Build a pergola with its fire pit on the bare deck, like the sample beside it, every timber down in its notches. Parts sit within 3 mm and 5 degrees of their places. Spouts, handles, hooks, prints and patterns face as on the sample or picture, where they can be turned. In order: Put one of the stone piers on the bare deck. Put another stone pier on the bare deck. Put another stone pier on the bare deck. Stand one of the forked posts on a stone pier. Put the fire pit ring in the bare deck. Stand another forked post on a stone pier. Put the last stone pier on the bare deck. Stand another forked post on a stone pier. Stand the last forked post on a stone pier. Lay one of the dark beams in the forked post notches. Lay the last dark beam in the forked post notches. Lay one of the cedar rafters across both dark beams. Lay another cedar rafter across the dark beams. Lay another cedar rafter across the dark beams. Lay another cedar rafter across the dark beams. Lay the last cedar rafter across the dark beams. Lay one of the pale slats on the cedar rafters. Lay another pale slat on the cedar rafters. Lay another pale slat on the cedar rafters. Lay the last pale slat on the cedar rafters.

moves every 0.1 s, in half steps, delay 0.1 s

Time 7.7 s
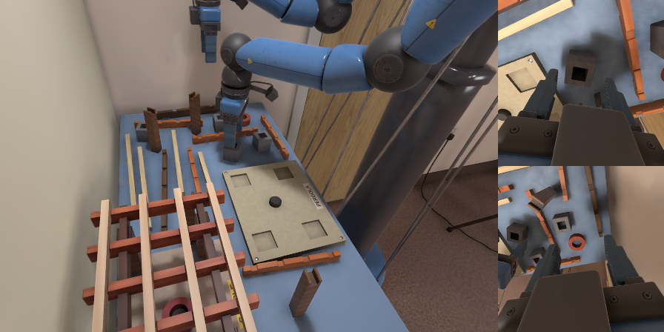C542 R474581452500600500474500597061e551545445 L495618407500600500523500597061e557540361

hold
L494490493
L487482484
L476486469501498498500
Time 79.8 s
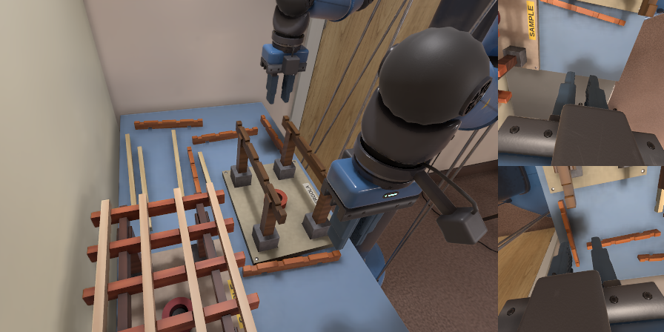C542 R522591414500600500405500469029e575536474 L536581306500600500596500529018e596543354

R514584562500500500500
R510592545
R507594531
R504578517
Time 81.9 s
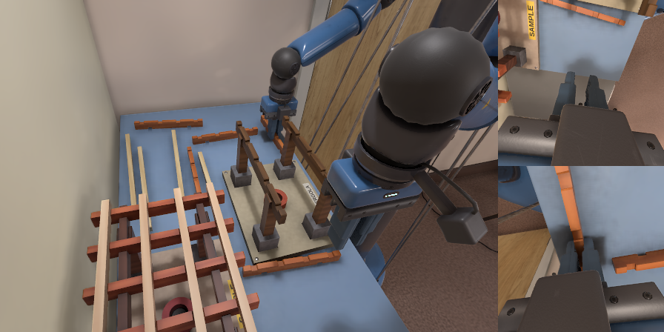C542 R526632430500600500405500468010e585534468 L536581306500600500596500529018e596543354

R500480500500502500500
R500456500500506500500
R500430500500516500500
R500410500500524500500
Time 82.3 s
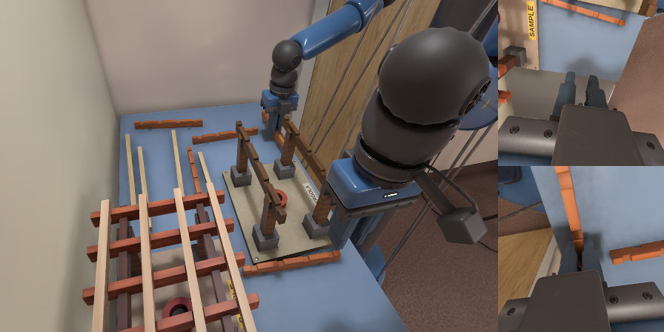C542 R526625430500600500404500471010e587533469 L536581306500600500596500529018e596543354

R500400500500528500500
R500400500500532500500
R502404501500534500500
R501410498500536500500
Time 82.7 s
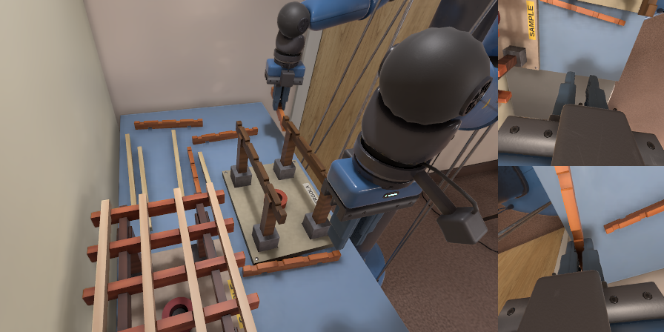C542 R526603430500600500400500494010e592530472 L536581306500600500596500529018e596543354

R500418496501536498500
R499426491501534498500
R499436476500534500500
R497450460500536500500
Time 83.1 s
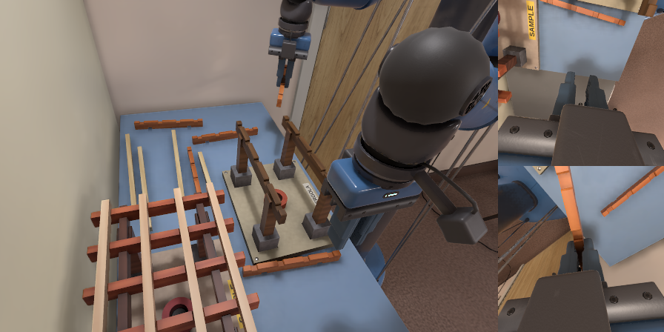C542 R526588429500600500401500517010e592529474 L536581306500600500596500529018e596543354

R498470447500536500500
R497486438500534500500
R497494434498534499500
R497498432498536499500
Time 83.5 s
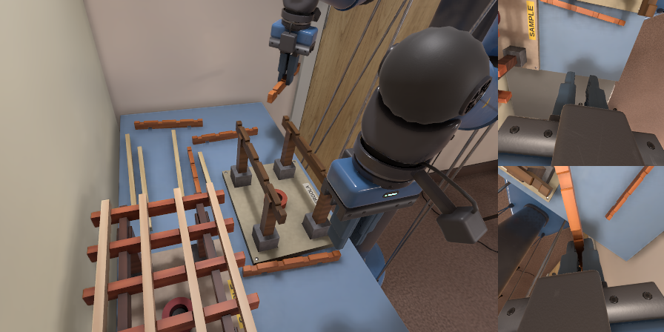C542 R525580417499600500411499545010e578534478 L536581306500600500596500529018e596543354

R499500433500536500500
R497500432501536498500
R496500429498536499500
R498500426498534499500
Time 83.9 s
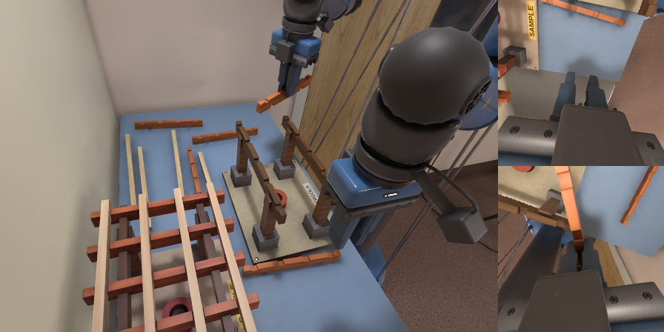C542 R524580402500600500427499568010e564540470 L536581306500600500596500529018e596543354

R497500421498534499500
R496500414498536499500
R494502407500534500500
R496504403500532500500
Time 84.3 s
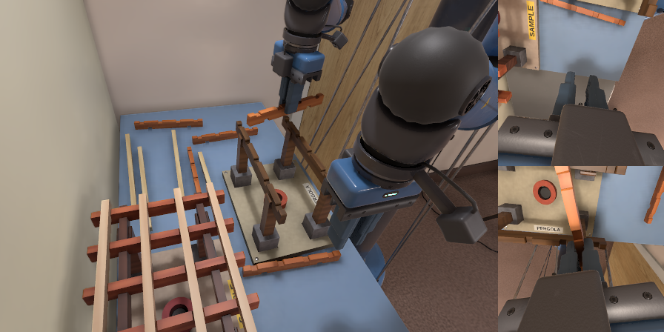C542 R524580383500600500447500585010e554544457 L536581306500600500596500529018e596543354

R496512403498530499500
R497522410498528499500
R498532441498520499500
R498538473498510499500
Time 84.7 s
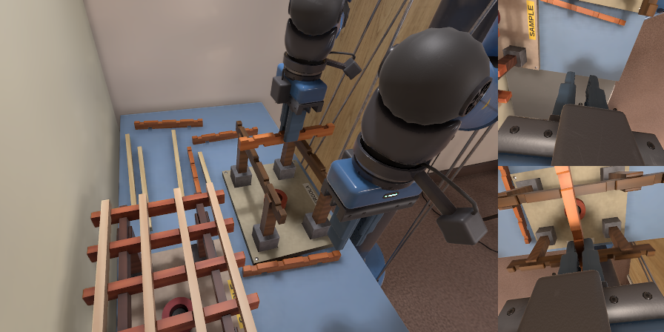C542 R523583365500600501465499594010e547544438 L536581306500600500596500529018e596543354

R499524493
R500506500
R501500503499500502500
hold
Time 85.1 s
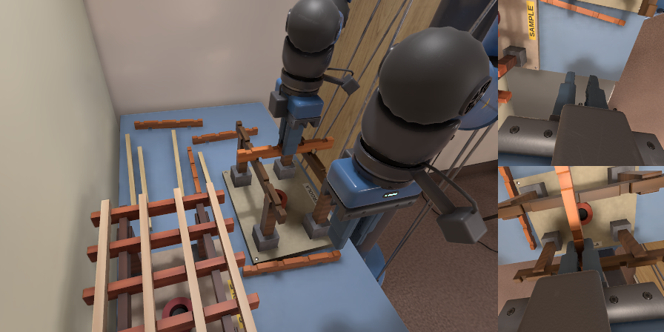C542 R522588361500600500470500595010e546544436 L536581306500600500596500529018e596543354

hold
hold
R499504502
R499508504
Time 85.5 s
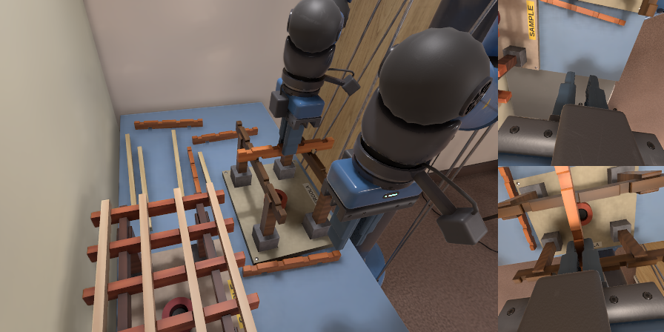C542 R522589361499600500470500595010e547544437 L536581306500600500596500529018e596543354

R499508502
R500508500
R500510500
R500510500
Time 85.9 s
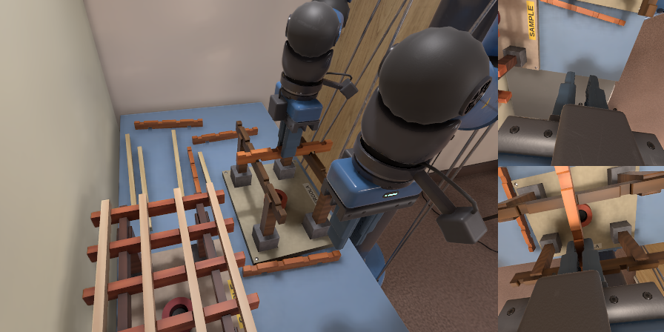C542 R522591362499600500470500595010e547544437 L536581306500600500596500529018e596543354

R500510500
R500510500
R500508500
R500508500
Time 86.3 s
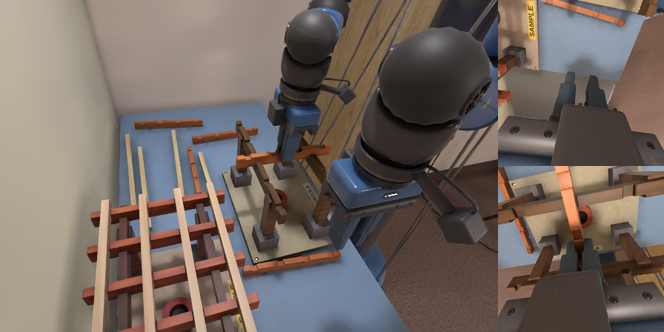C542 R522593362499600500470500595010e547544437 L536581306500600500596500529018e596543354

hold
hold
R500500500500500500500
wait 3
R500500500500500500513
hold
hold
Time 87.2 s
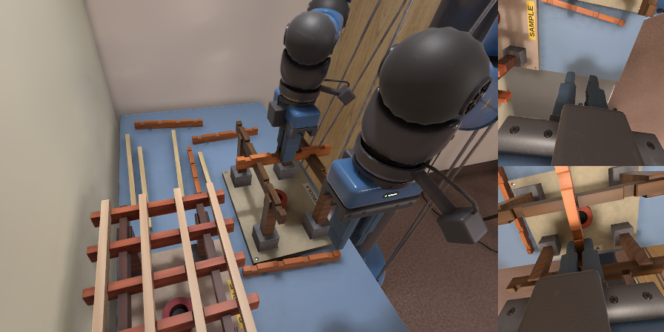C542 R522593362500600500470500595010e547544437 L536581306500600500596500529018e596543354

hold
R500498500
R500484500 L492492510
R499466504500502500506 L479484524
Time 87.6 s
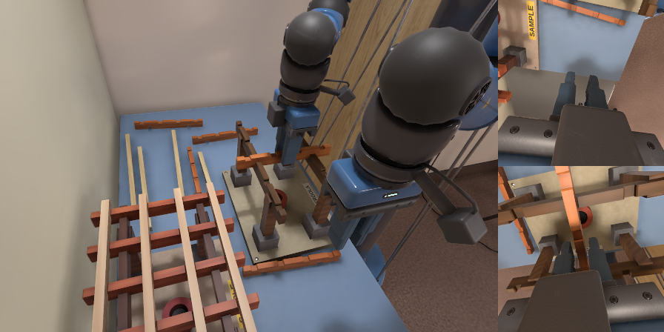C542 R522593362500600500470500595023e547544437 L536581306500600500596500529018e596543354

R479456520 L462484545
R457456543 L446490564
R439468560 L438496574
R430484567500502500500 L434500579
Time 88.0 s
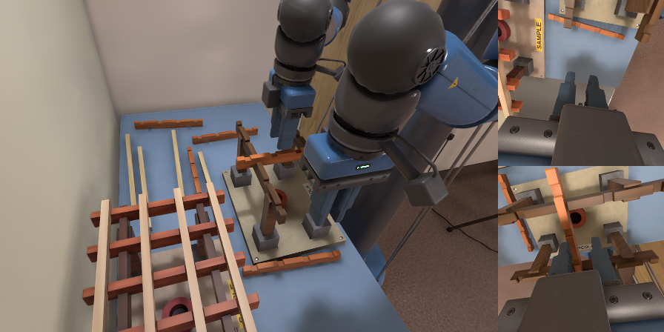C542 R518585366500600500470500596029e547544439 L528578315500600500596500529018e596543350

R426496571 L431504580
R424500571502502501500 L434506579
R427504570502504501500 L434508577
R427504570 L434510579
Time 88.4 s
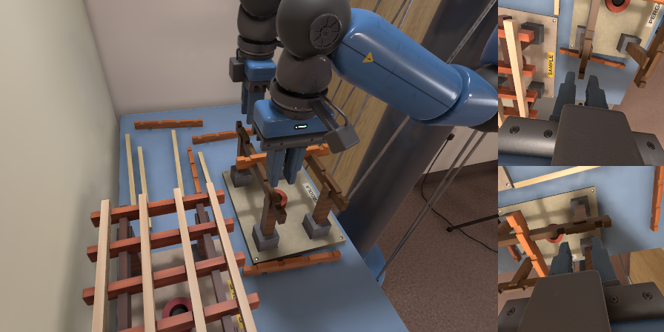C542 R504583380500600499471501596029e548545443 L515579331501600500596500528018e589545344

R424506571501504503500 L434514579
R423510573 L434518579
R424514571502504501500 L434524577
R425514569 L435528575
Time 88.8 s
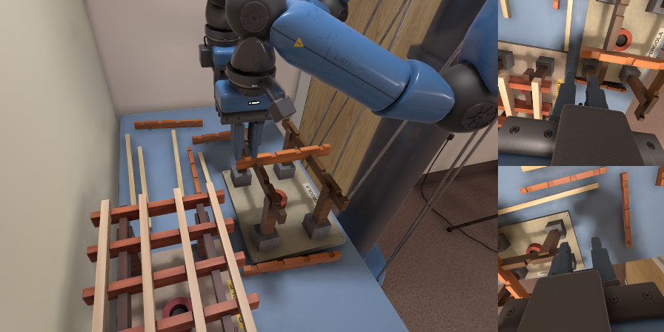C542 R486584397500600500474500597029e548545444 L499582350501600500596500528018e576545343

R425518569501504503500 L436532573
R427522570 L438538572
R427528568502504501500 L443548567
R427534568 L446558564
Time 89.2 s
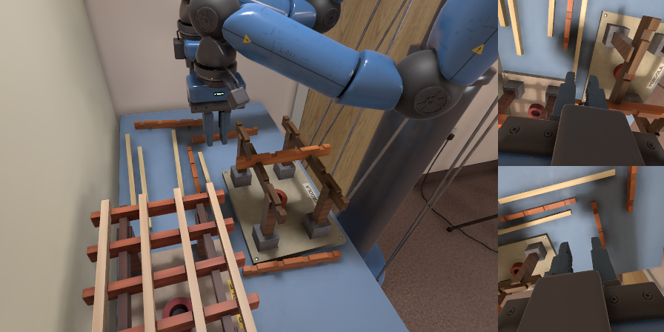C542 R470588413500600500477500597029e543544443 L486589366501600500596499528018e562542348

R431542565500502500500 L452570556
R434550562499502502500 L457578547
R439560555501504503500 L468584537
R446570549 L479588526501500503500
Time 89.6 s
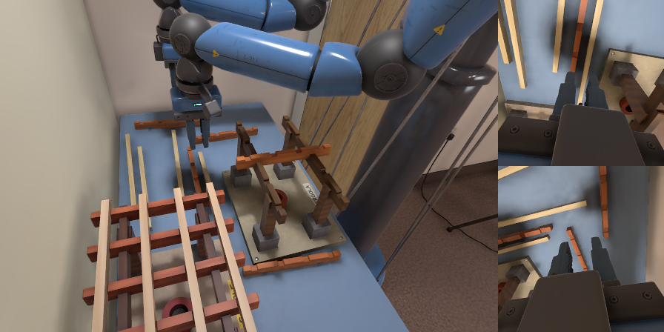C542 R456596426501600499479501598029e533543442 L476602378501600500596499529018e550538353

R459580537502502501500 L488578514
R472586527 L493558506
R482576517 L497532501
R491558507499502502500
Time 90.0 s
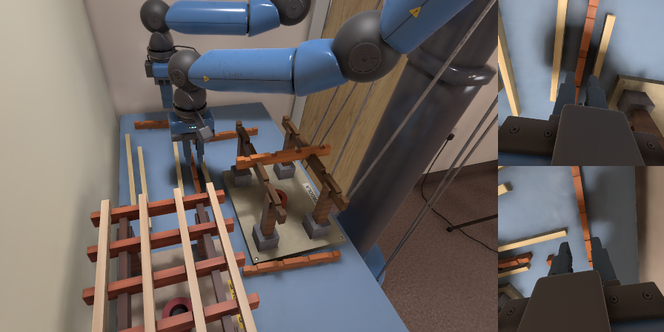C542 R446614436501600500481500598029e524541443 L472621383500600500596500528018e542534357

R497532501 L501502498
R500510500 L501500498
hold
hold
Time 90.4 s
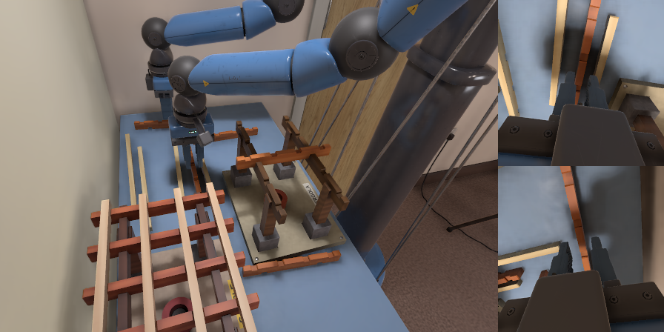C542 R444622437500600500482500598029e521540443 L472622383500600500596500529018e542534357

hold
hold
R500500500
L499500502
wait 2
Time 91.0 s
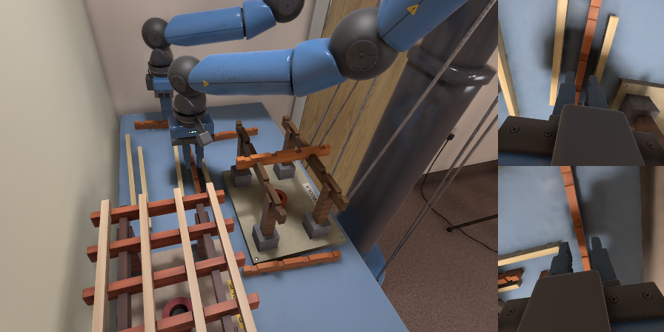C542 R444623437500600500481500598029e521540443 L472622383500600500596500529018e541534357

hold
L501514498
L501530498
L501538498
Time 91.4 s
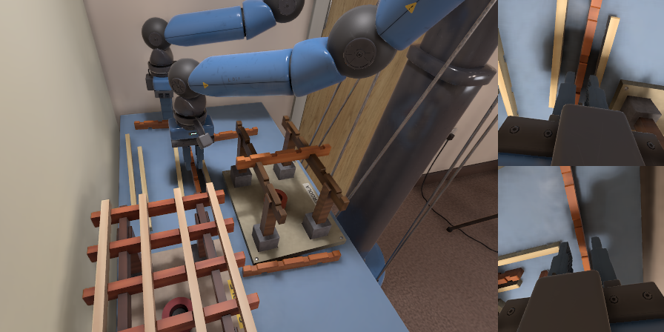C542 R444622437500600500481500598029e521540443 L472625383500600500596500529018e541533358

L500536500500500500482
L500526500
L500514500
hold
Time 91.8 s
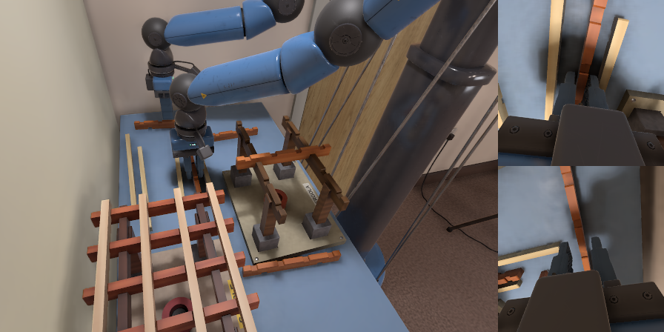C542 R444623437500600500481500598029e521540443 L471631383500600500596500529018e535530360

hold
hold
hold
hold
L500478500500498500500
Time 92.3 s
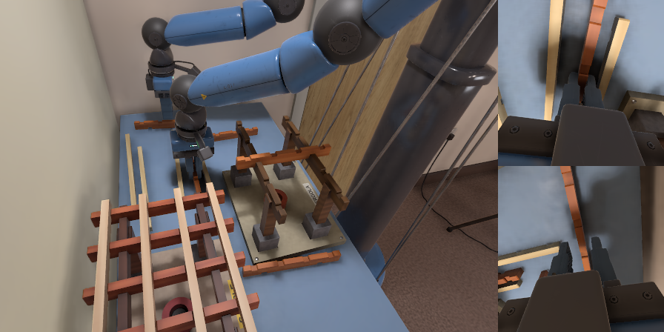C542 R444622437500600500481500598029e521540443 L472632383500600500596500529010e535530360

L500454500500494500500
L504428500500486500500
L507408499500478500500
L510398497500472500500
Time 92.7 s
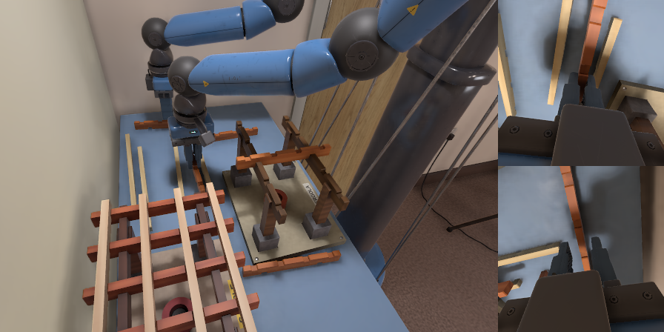C542 R444623437500600500481500598029e521540443 L472620383499600500593500536010e542534357

L514396497499468497500
L519400495499466497500
L525408493501464498500
L532418491500464500500
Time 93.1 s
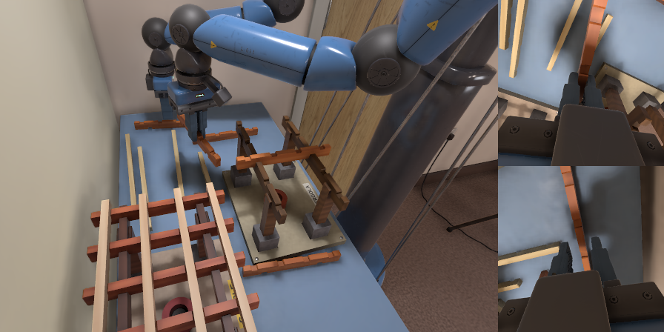C542 R444623437500600500481500598029e521540443 L475597382500600500582500557010e550538354

L539428490500464500500
L548440487499464497500
L556454484499464497500
L561472482500464500500
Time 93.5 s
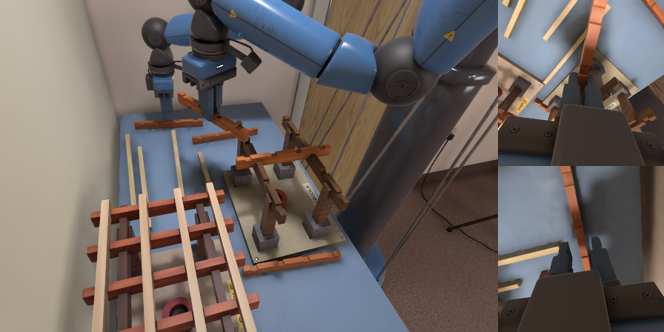C542 R444623437500600500481500598029e521540443 L483584380500600500566500575010e556541352

L566486481500464500500
L567494478501464498500
L567498473501464498500
L565500468500464500500
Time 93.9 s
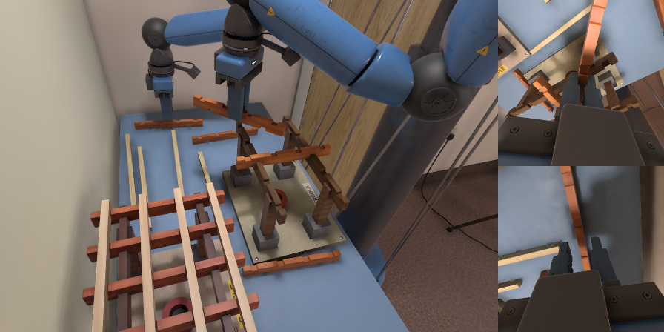C542 R444623437500600500481500598029e521540443 L499580375500600500540500592010e569544348

L563502461498464499500
L562502454499466497500
L560500447500466500500
L556500436500464500500
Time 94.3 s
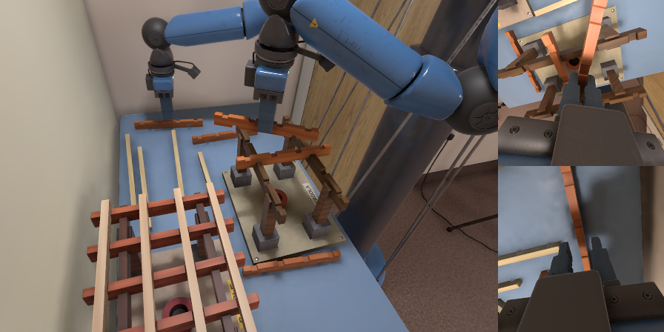C542 R444623437500600500481500598029e521540443 L513580365500600500514500599010e583545342

L553500427500464500500
L552502415498466499500
L547504409498468499500
L545514410498472499500
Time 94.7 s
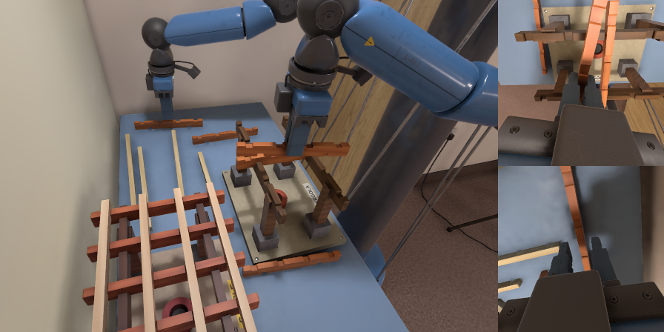C542 R444622437500600500481500598029e521540443 L524580348500600500487500599010e599543340

L539524419498476499500
L526536446498482499500
L513540473498490499500
L504526491
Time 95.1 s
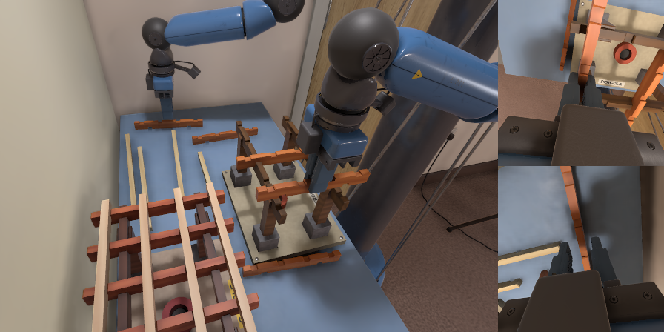C542 R444622437500600500481500598029e521540443 L531586334500600500471500596010e608541347

hold
L500500500
hold
L500500500
L500504500
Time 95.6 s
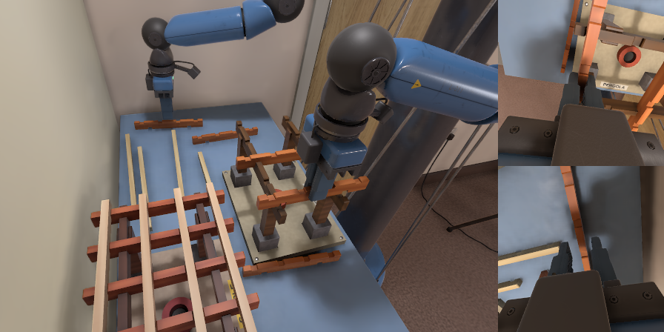C542 R444623437500600500481500598029e521540443 L532588333500600500470500596010e609540348

L498506499
L498508499
L500510500
L502510501
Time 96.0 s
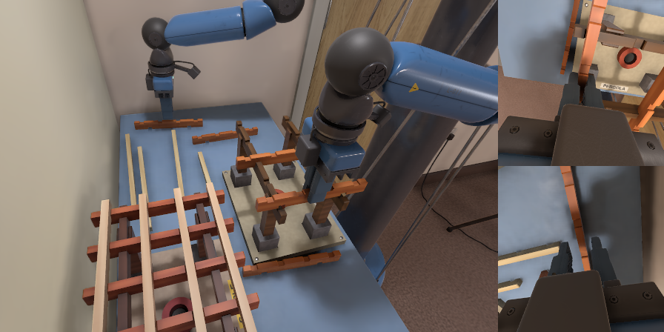C542 R444623437500600500481500598029e521540443 L531590333500600500470500596010e609540348

L500510500
L500510500
L500510500
L500510500
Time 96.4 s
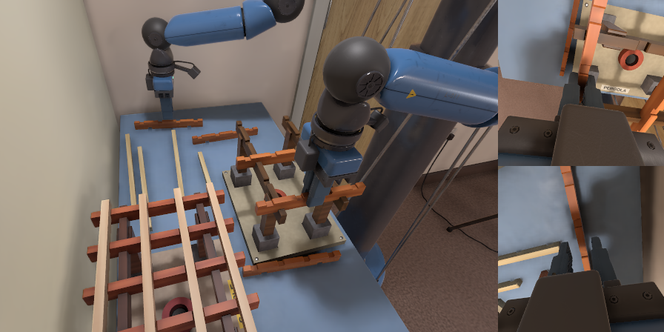C542 R444622437500600500481500598029e521540443 L531593333500600500470500596010e609540348

L500508500
L500504500499500502500
hold
hold
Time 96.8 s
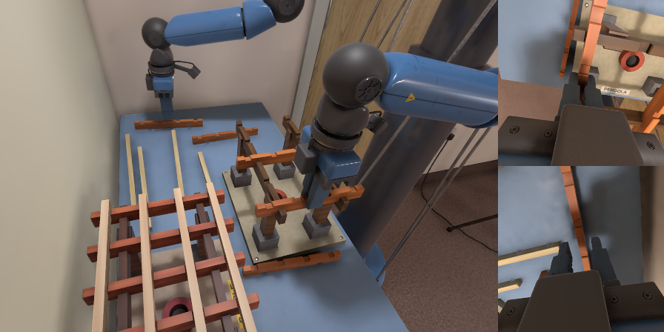C542 R444622437500600500481500598029e521540443 L531594333500600500470500596010e610540348

hold
R500514500
R500530500
R500536500
R500534500500500500471 L500502500500500500513
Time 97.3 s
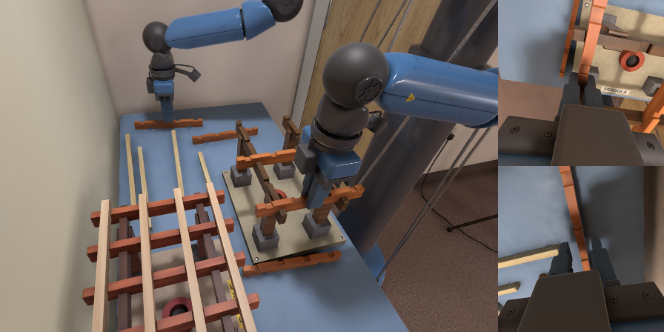C542 R444625437500600500481500598029e519540443 L531594333500600500470500596010e610540348

R501526498
R501514498
R500506500
hold
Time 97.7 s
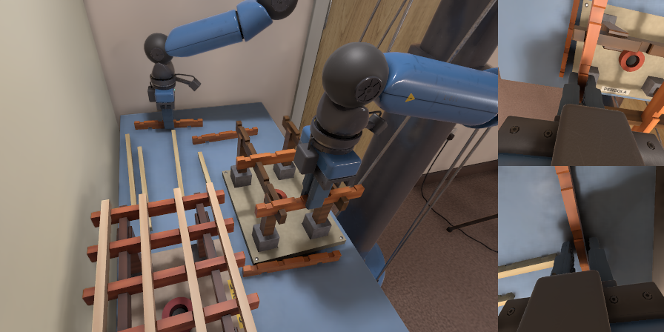C542 R444632437500600500481500598016e516539443 L531594333500600500470500596016e610540348

R500500500
hold
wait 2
R500478500 L500480500
R503452499 L500458496502500501497
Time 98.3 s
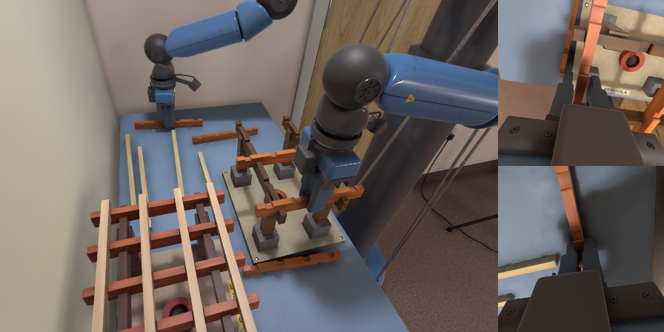C542 R444632437500600500482500598010e516538443 L531594333500600500470500596023e610540348

R507426494 L502448475506500502500
R515408489500498500500 L506452448512502503500
R525402482 L508482426516504504500
R535404473501498498500 L506516416519504506500
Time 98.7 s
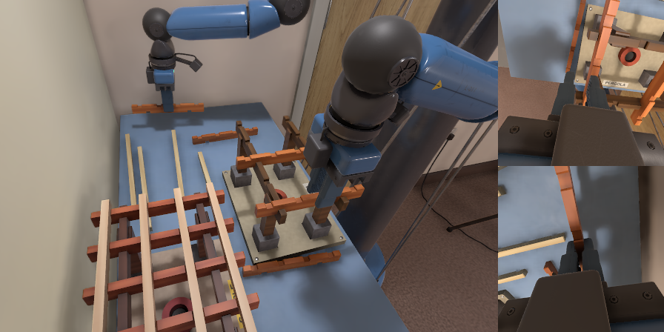C542 R447614435499600500481500598010e524541443 L532584325498600506471493596020e606541352

R544412462501496498500 L502554430521504506500
R553422455 L497580454524506505500
R562432447501496498500 L495594485524506505500
R570442444 L494598509523504507500
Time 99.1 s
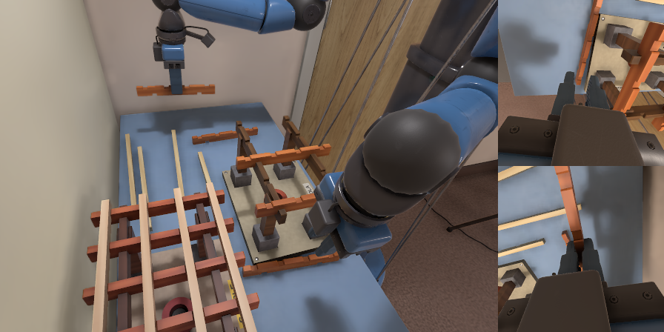C542 R457595427499600500479500598010e534543443 L532597312494597524476475594020e594543354

R576452440498496499500 L494596526519504506500
R579460437498496499500 L494588532516504504500
R580468435499496497500 L495568528510502502500
R581474433499496497500 L494546519506500502500
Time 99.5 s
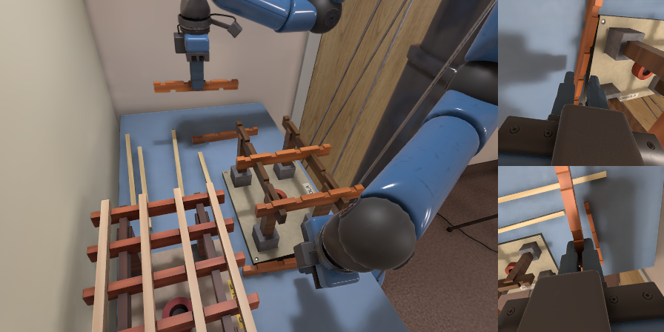C542 R473585413499600500476500597010e544545443 L531617318492592538480461590020e590544351

R582480432500496500500 L496524509
R583486432500496500500
R583490432
R584494430499498497500
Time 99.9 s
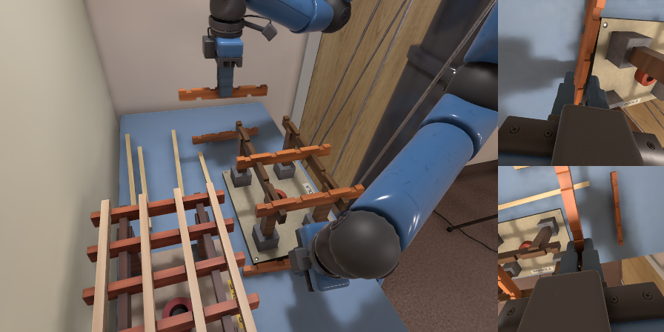C542 R491581398499600501473499596010e551545446 L530622319491591540480459589020e589544350

R586498431499496497500
R583500432
R581512433498498499500
R572524439498498499500
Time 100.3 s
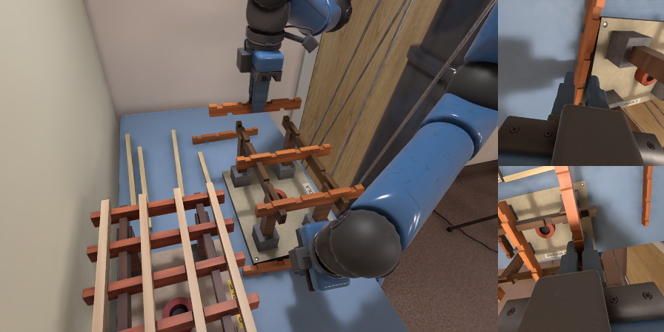C542 R509581384499600501471499596010e551545448 L530622319491591540480459589020e589544350

R549536459
R523542479
R509528495
R503510499 L499500502
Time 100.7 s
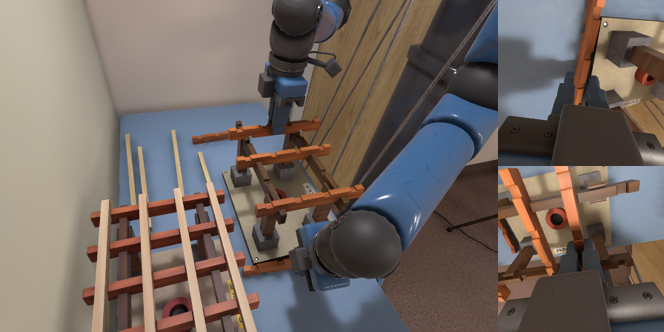C542 R518588376500600500470500596010e550545447 L530622319491591540480459589020e589544350

hold
hold
hold
R499502502
R499506502
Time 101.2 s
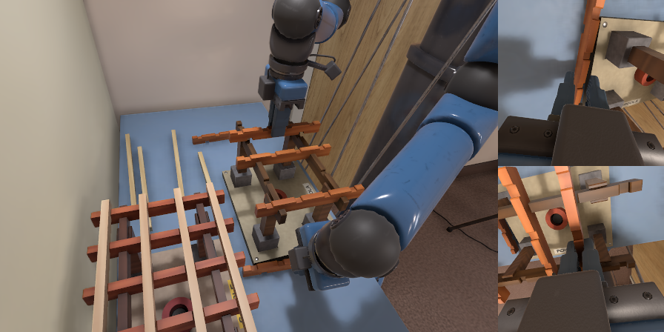C542 R518589376500600500470500596010e550545448 L530622320491591540480459589020e589544350

R499510502
R500510500
R500510500
R500510500
